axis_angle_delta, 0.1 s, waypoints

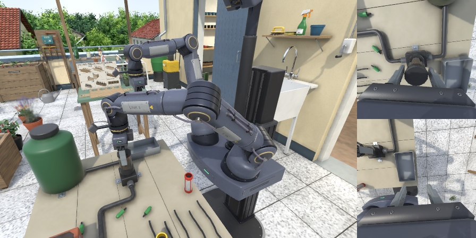R 391 -244 1076, 0 0 -100, 0 -100 0, 54. L 520 -25 936, 0 1 -100, -21 -98 -1, 63. Base. Camera 563 584 1386, -38 -81 -45, -90 43 -1

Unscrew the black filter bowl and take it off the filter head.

right position: 0.1 -0.1 -0.1; rotation: -0.24 -0.97 0.09 0.2
left position: 0.0 0.1 0.0; rotation: -0.03 0.00 -1.00 19.5
base: 0.0 -0.1 0.0
